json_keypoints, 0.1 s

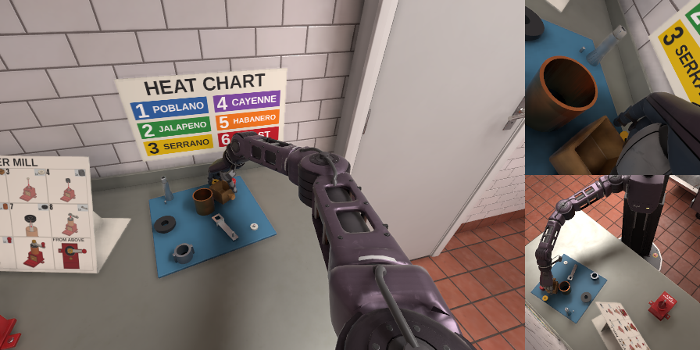R 629 -396 51, 3 -8 -100, 94 34 0, 55, tips 13 -7 104, 13 85 105, 5 37 62, -8 34 55, -18 32 50. Base. Head -45 37. Camera 113 -65 544, 57 -56 -60, -71 -71 0
{"arm": {"points": [625.7, -386.1, 170.7, 593.9, -408.7, 51.2, 664.6, -383.0, 51.2], "thumb": [12.7, -7.0, 104.3], "index": [13.1, 85.0, 105.2], "middle": [5.2, 36.6, 62.3], "ring": [-8.5, 34.1, 55.1], "little": [-17.6, 32.5, 50.0]}, "base": [0.0, 0.0, 0.000], "head": [-0.784, 0.641]}

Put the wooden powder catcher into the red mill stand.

{"arm": {"points": [626.0, -386.3, 168.5, 594.1, -408.8, 49.0, 664.8, -383.1, 48.9], "thumb": [12.8, -7.1, 104.6], "index": [13.2, 85.3, 105.3], "middle": [5.2, 36.6, 62.7], "ring": [-8.6, 34.2, 55.0], "little": [-17.3, 32.3, 50.0]}, "head": [-0.783, 0.642]}
